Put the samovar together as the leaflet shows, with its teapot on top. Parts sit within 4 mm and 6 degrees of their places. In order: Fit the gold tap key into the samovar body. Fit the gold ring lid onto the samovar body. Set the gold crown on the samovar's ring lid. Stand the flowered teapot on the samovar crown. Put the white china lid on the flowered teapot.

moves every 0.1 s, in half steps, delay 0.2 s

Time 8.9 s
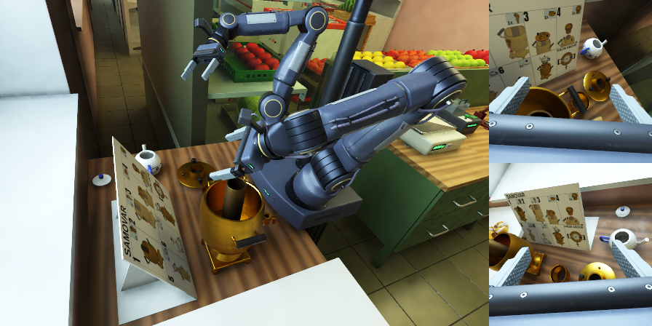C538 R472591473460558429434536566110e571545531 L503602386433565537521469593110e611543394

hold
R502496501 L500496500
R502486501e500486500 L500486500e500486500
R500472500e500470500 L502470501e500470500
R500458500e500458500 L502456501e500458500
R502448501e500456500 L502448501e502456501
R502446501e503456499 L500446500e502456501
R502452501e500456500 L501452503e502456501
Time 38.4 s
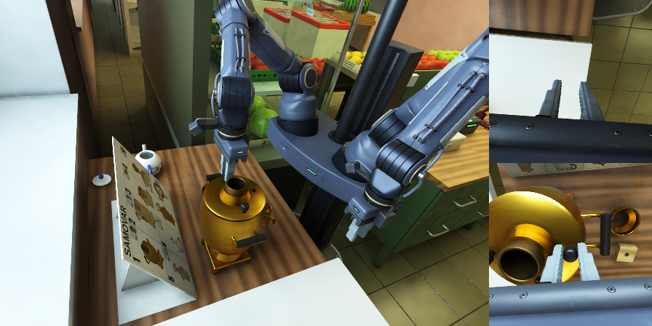C538 R508623390501600497459504591019e502538466 L591629357501600500591499541024e631509385

hold
R501498503500500500510
R501498503500500500505
hold
hold
R501492503
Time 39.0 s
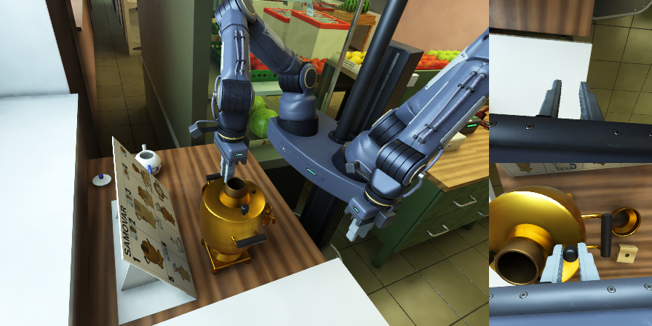C538 R508623390501600497459503591026e502538466 L591629357501600500591499541024e631509384

R499480504
R499464504e501492510
R499452504e502490511
R499450504
R502458504
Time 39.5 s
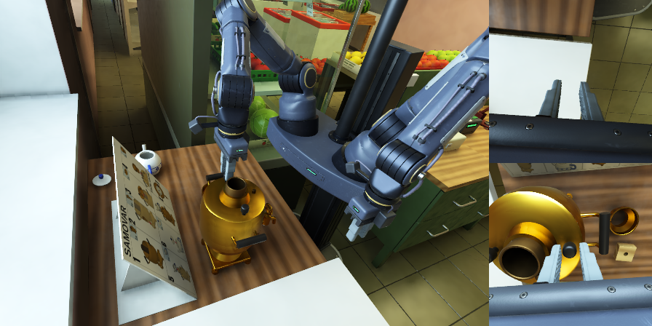C538 R508618391501600497459504591024e502536468 L591629357501600500591499541024e630509384

R502470501
hold
R501496503
hold
hold
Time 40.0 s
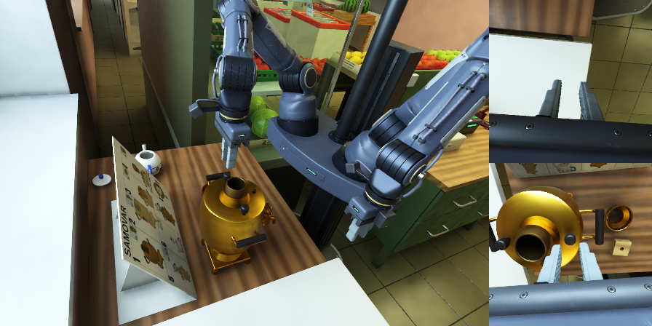C538 R508610391501600497459504591024e503534469 L591629357501600500591499541024e630509384

hold
hold
R501500503
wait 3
R520494506498500503540
R543490512497500508540
R570484518495500511540
R588480523494500513540
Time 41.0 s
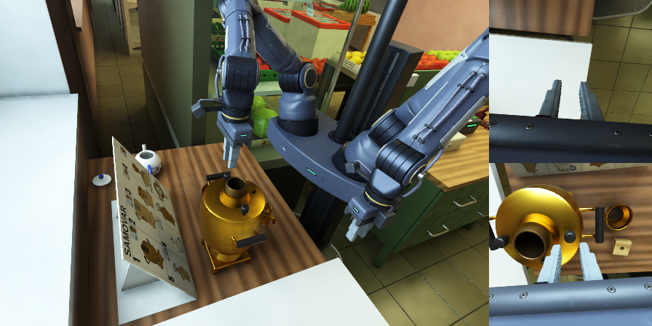C538 R512610392499600496459504591024e505531470 L591629357501600500591499541024e631509384

R599478532496500514540
R596480540494500516540
R590486553494500516540
R576494563494500513539 L501498503
R547510570494500513500
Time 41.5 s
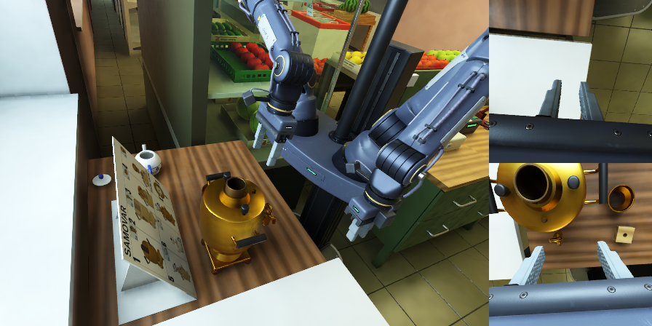C538 R535605400486599491458503591085e517520474 L591629357501600500591499541024e630509384

R515528575497500512500
R482548574496500514500
R456564569496500514500e496496528
R440574558494500516500e486504510
R435580548494500516500e482512491
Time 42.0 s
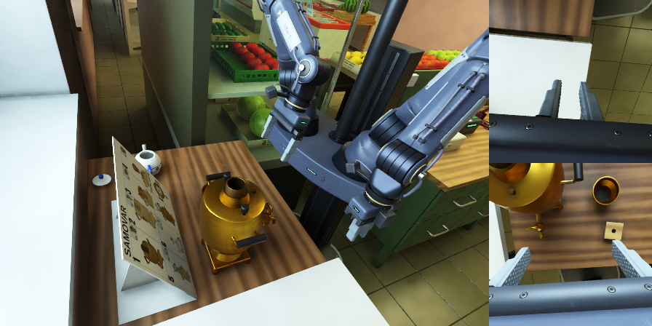C538 R537614418474595486458502591110e522514483 L591629357501600500591499541024e630509384

R436584539493500517500e478520471
R437586533493500517500e469532456
R439590527493500517500
R441590521494500516500
R442594514494500516500
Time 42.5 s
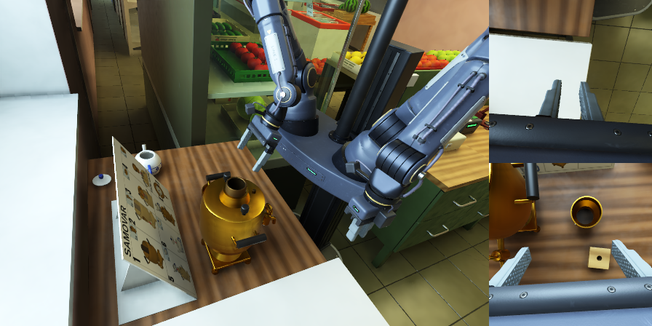C538 R520637427461590481458501591110e515521475 L591629357501600500591499541024e630509384

R447592511492500516500
R455586506492500516500
R461576505493500514500
R470556502495500511500
R480538501497500508500
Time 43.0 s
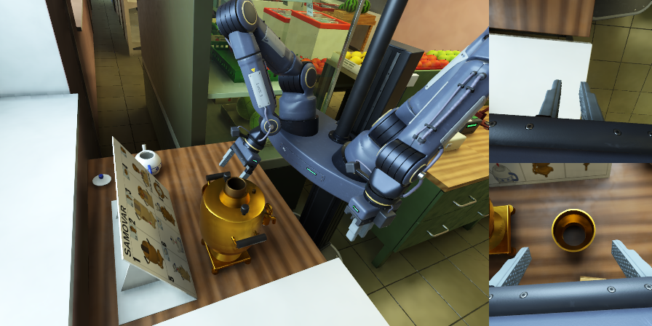C538 R507660430450583476458500591110e501544459 L591629357501600500591499541024e630509384

R490518501
hold
R502498501
hold
R500500500
R493510496
R486520493e487522501
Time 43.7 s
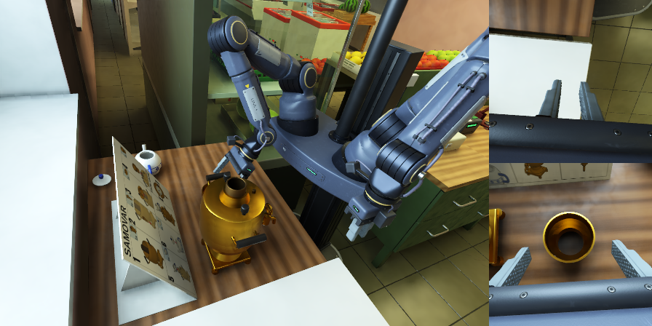C538 R505665430447581476458500591110e498550457 L591629357501600500591499541024e630509384

R481528489
R479532491
R479534491
R479530491
R481526492
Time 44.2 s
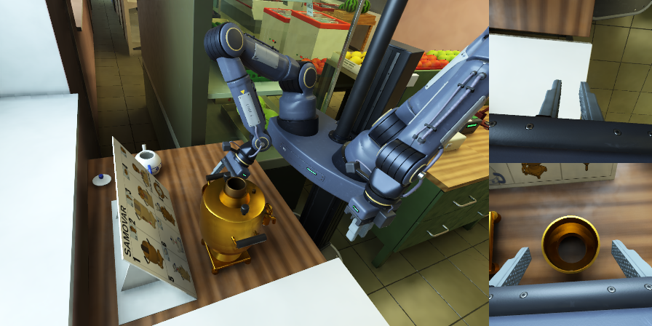C538 R500672427447581476458500591110e496557456 L591629357501600500591499541024e630509384

R486520496
R494512498
hold
hold
hold
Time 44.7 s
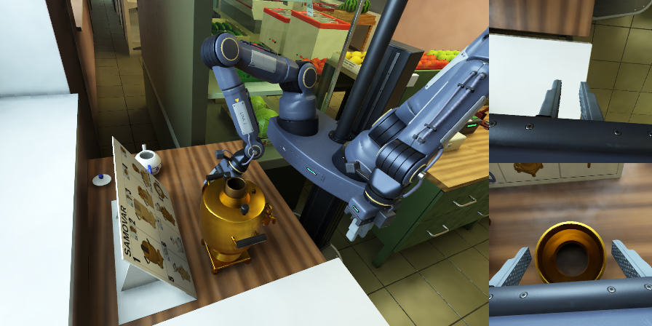C538 R497677426447581476458500591110e494561456 L591629357501600500591499541024e630509384

R502498501500500500460
R502500501500500500460
R500500500500500500460
hold
R501498503
R501498503499500502460
R501498503499500502460
R502498501500500500490
R502488501500500500490
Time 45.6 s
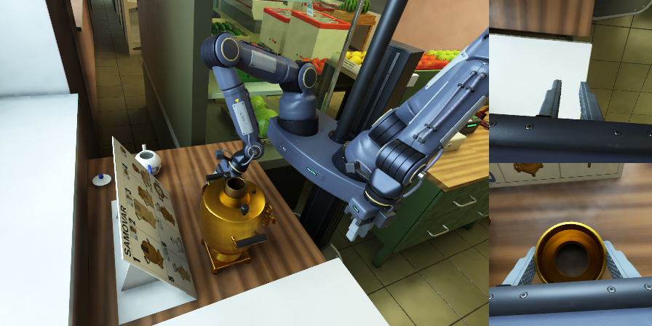C538 R497677426447581475458500591083e494561455 L591629357501600500591499541024e630509384

R502466501500500500490
R502438501
R502416501500498500500
R502400501500494500500
R504392501500492500500
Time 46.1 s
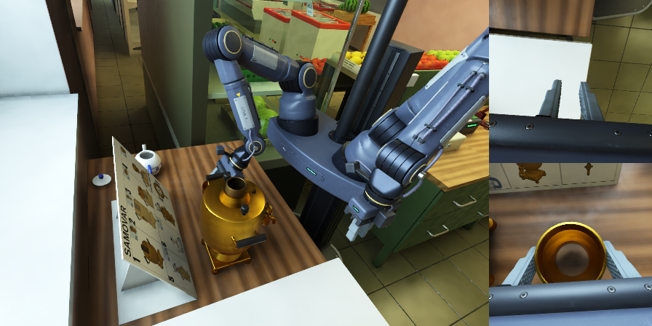C538 R497668426447581476458500591083e497549459 L591629357501600500591499541024e630509384

R506388502500490500500
R507390500500490500500
R508388498500490500500
R512388501500490500500
R514388500499490502500
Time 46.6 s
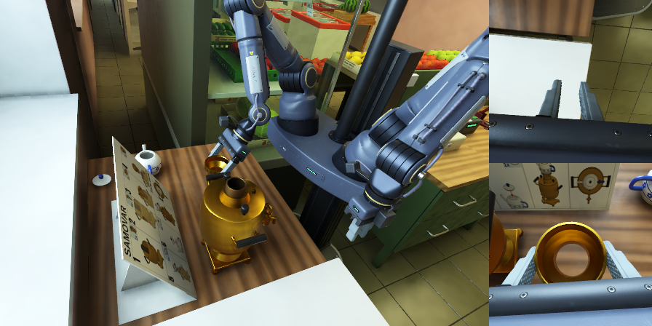C538 R498640425449581472451500587083e513521477 L591629357501600500591499541024e630509384

R517390499499490502500
R520388499500490500500
R523390498500490500500
R531394494500490500500
R538400489500490500500
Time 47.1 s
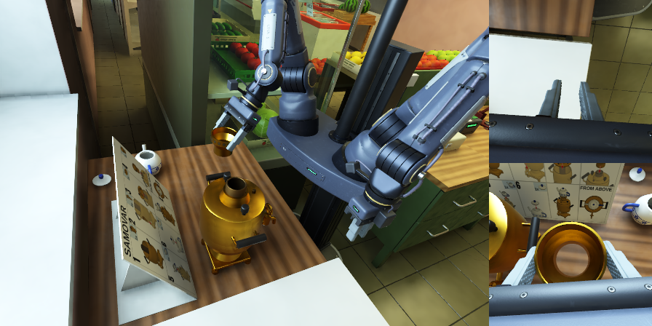C538 R502611425451581467443500582083e532507502 L591629357501600500591499541024e630509384

R547414481501490498500
R552440469501490498500
R550470449500490500500
R542500430500492500500
R530522412500492500500
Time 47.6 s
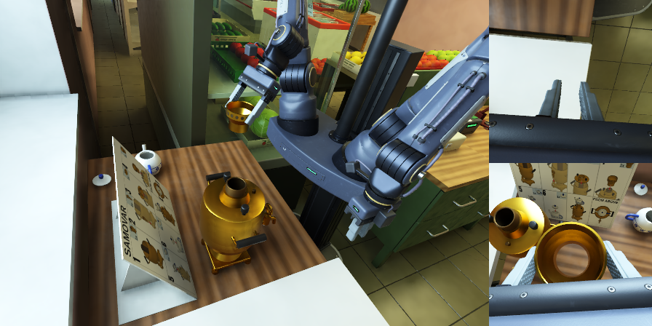C538 R513590419455581462436500577083e539506509 L591629357501600500591499541024e630509384

R516534400500490500500
R501536397500488500500e457524395
R490530400497490501500
R480524403497490501500
R478516411497490501500
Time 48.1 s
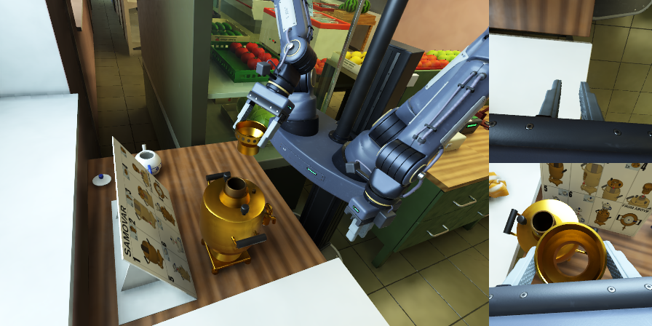C538 R518597395458582460430499571083e529510483 L591629357501600500591499541024e630509384

R479510431499492502500
R482506452
R487502472500498500500
R495498489498498499500
hold
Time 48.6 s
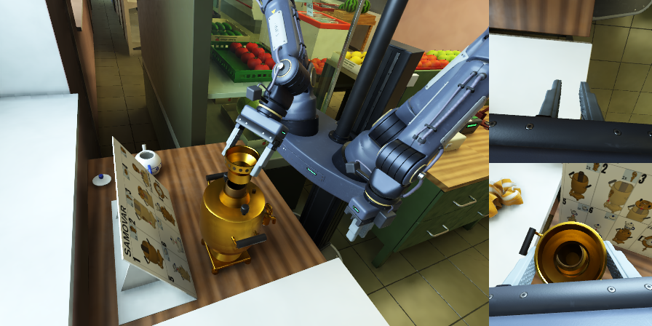C538 R513601376461581457426499567083e524517469 L591629357501600500591499541024e630509384

hold
hold
R499510502
R499520502
R499526502
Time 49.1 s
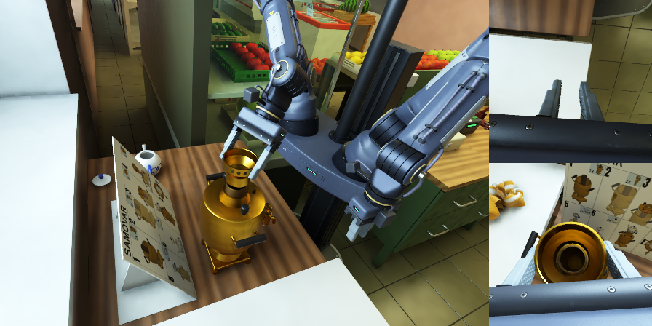C538 R513601375461581456425500566083e524517469 L591629357501600500591499541024e630509384

R501524503
R501528503
R501528503
R501516503
R501506503
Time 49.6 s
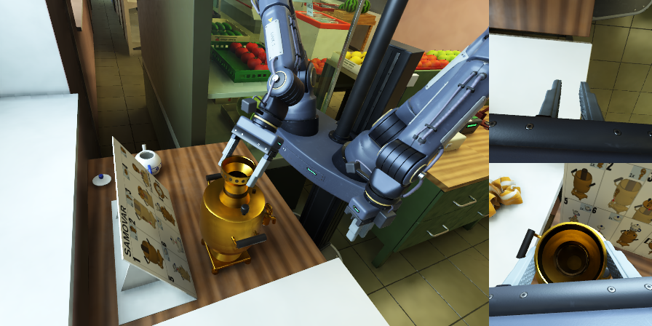C538 R513608375461581456425500566083e523519466 L591629357501600500591499541024e630509384

hold
hold
R501500503500500500527
hold
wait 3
R501498503
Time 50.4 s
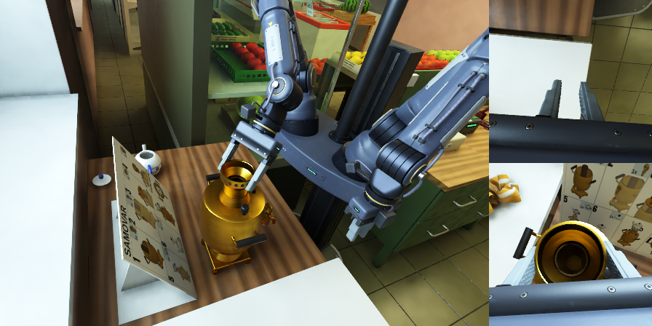C538 R513610375461581456425500566087e524519465 L591629357501600500591499541024e630509384

hold
hold
hold
hold
R509480511
R519460522
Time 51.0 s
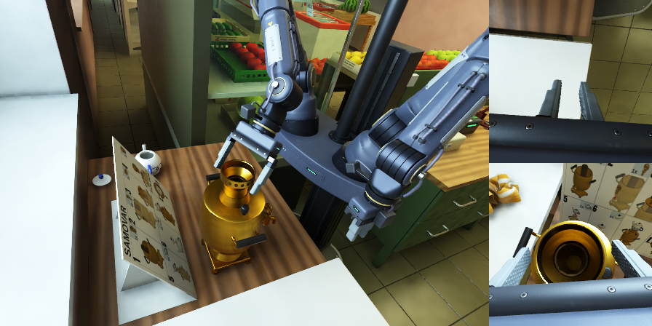C538 R513610375461581456425500566110e523519465 L591629357501600500591499541024e630509384

R525448531
R522450536
R511462553501504498500
R498474571501508496500
R488488583500514493500
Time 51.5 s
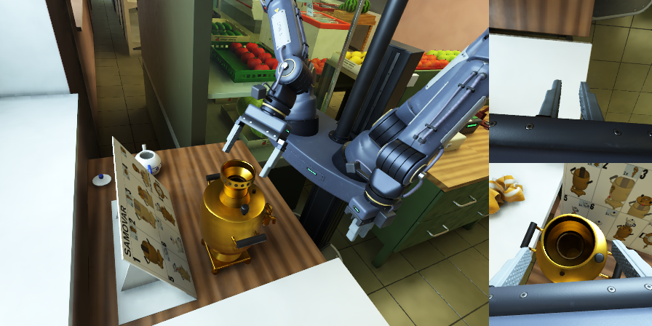C538 R517599383461581456426500567110e527513476 L591629357501600500591499541024e630509384

R480498585501520491500
R465506592502528489500
R449510598502534487500
R437514598501534484500
R431518596501536484500
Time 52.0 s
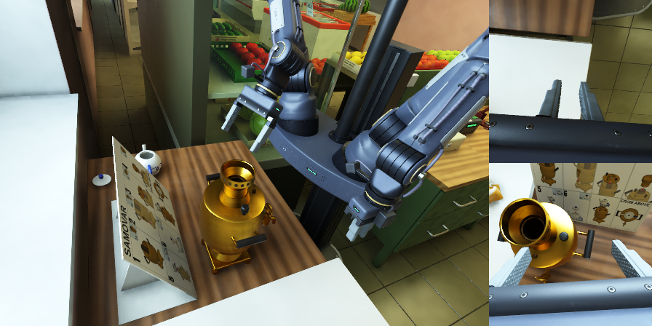C538 R510599405460585465441506580110e529509493 L591629357501600500591499541024e630509384

R426522590501536484500
R421524582501536484500
R417528577501536484500
R415530573501536484500
R416534569501536484500
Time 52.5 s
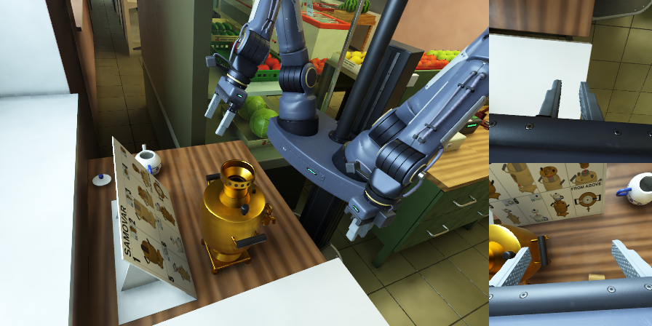C538 R490605428464591478471512595110e529509504 L591629357501600500591499541024e630509384

R415536563502536487500
R415540559502534487500
R412544557501536484500
R412548552501536484500
R412552552500536486500
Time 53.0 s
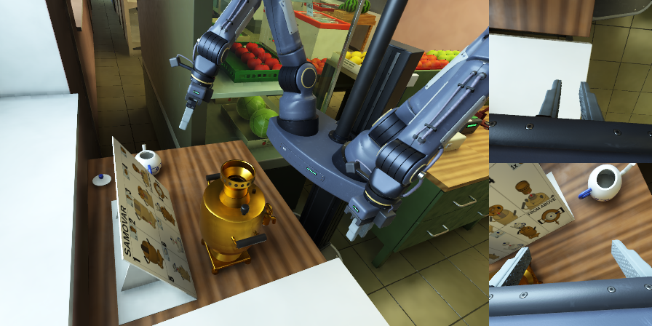C538 R467615444473595489505513599110e519514503 L591629357501600500591499541024e630509384

R416558547500536486500
R418562544500536486500
R421568539503536485500
R427572533503534485500
R435582529500534486500
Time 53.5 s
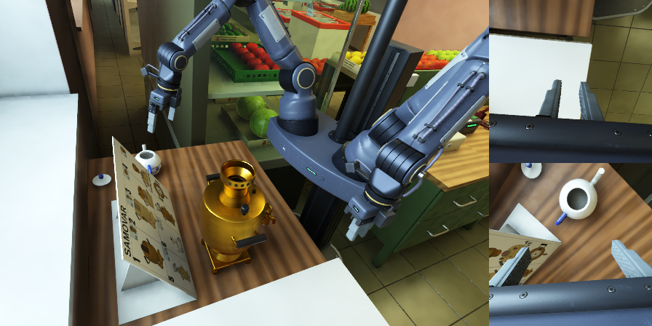C538 R445631456484599497538509592110e502527499 L591629357501600500591499541024e630509384

R442590526500536486500
R459588518501532488500
R476582511501528488500
R489562505500522493500
R498544503501514496500
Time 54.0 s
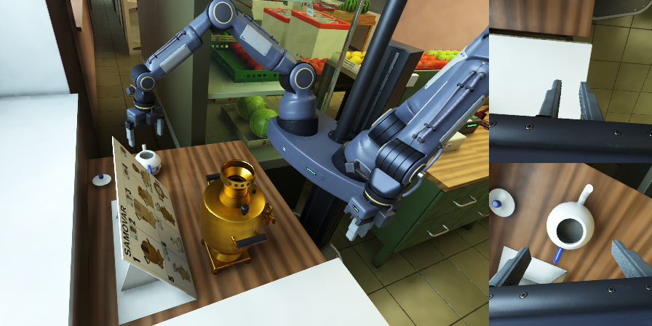C538 R431654461497600500564502577110e487548494 L590629357501600500591499541024e630509384

R502520501499506497500
R502506501
hold
hold
hold
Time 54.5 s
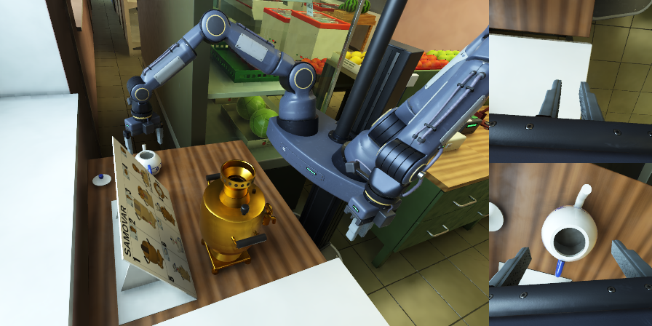C538 R431660461500600500569500573110e485554493 L591629357501600500591499541024e631509384

hold
R503498499
R504496498
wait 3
R500518500
R501540498
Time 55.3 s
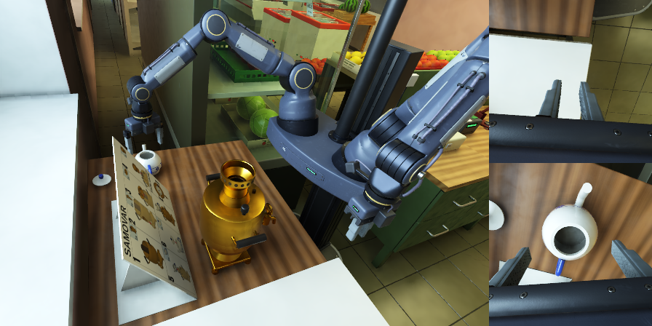C538 R431659461500600500569500573110e485553492 L591629357501600500591499541024e630509384

R503554499
R502554501
R502554501
R502552501
R500544500
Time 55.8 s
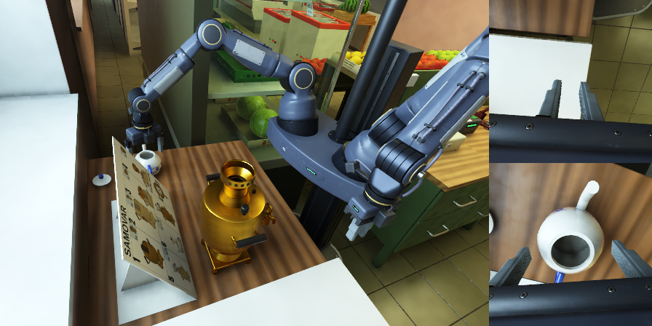C538 R431672461501600500569499573110e482562491 L591629357501600500591499541024e630509384

R502536501
R502520501
hold
hold
hold
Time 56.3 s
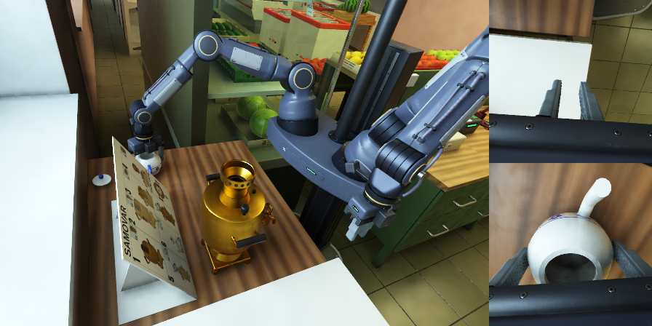C538 R431680461500600500569500573110e481568490 L591629357501600500591499541024e630509384

R503498499499500502460
R503498499499500502460
R502498501500500500460
hold
hold
R502498501500500500490
